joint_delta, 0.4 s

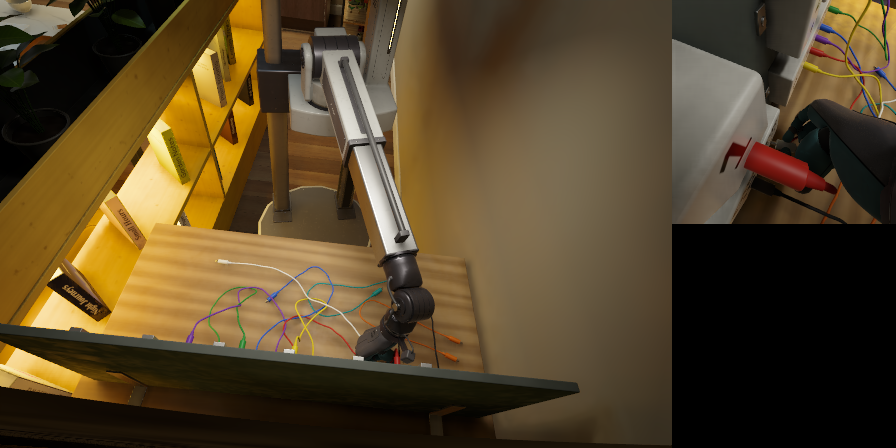R joints -7 80 262 -21 -69 126, 857 42 52, 45 28 -85, -19 -89 -40, 0, tips 13 37 105, 19 56 103, 7 32 69, -8 28 64, -17 31 56. Torso joints 705. Base. Camera 1011 -161 899, -57 15 -81, 12 99 9

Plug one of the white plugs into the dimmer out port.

R474493489421470537501t506514491i503487492m500500500r500500499l500500501 B500500500
